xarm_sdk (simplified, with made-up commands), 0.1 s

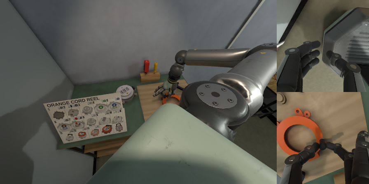R 272 -522 923, 2 10 -100, 84 54 7, 13, tips 0 -17 145, 23 84 143, 0 14 146, -23 78 145. L 120 283 435, 1 -1 -100, 1 -100 1, 13, tips 0 17 145, 23 -15 147, 0 -15 147, -23 -15 147. Base. Head -46 52. Camera 104 -56 1538, 43 -44 -79, -72 -70 0
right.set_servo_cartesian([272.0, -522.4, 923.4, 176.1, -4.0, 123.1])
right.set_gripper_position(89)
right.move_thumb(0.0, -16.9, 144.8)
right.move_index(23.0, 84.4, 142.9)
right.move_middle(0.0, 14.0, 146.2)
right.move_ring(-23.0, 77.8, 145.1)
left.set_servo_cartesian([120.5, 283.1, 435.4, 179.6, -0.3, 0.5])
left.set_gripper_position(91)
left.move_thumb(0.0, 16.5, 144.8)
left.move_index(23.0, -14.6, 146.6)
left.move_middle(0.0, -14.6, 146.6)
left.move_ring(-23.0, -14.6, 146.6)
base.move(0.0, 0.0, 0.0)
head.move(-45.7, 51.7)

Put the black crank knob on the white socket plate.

right.set_servo_cartesian([321.0, -500.7, 924.1, 175.7, -4.7, 122.1])
right.set_gripper_position(2)
right.move_thumb(0.0, -8.3, 141.8)
right.move_index(23.0, 88.7, 139.9)
right.move_middle(0.0, 1.7, 141.5)
right.move_ring(-23.0, 77.7, 145.2)
left.set_servo_cartesian([120.7, 283.1, 435.5, 179.5, -0.4, 0.5])
left.set_gripper_position(94)
left.move_thumb(0.0, 16.9, 144.9)
left.move_index(23.0, -15.4, 146.6)
left.move_middle(0.0, -15.4, 146.6)
left.move_ring(-23.0, -15.4, 146.6)
base.move(0.1, 0.1, 0.0)
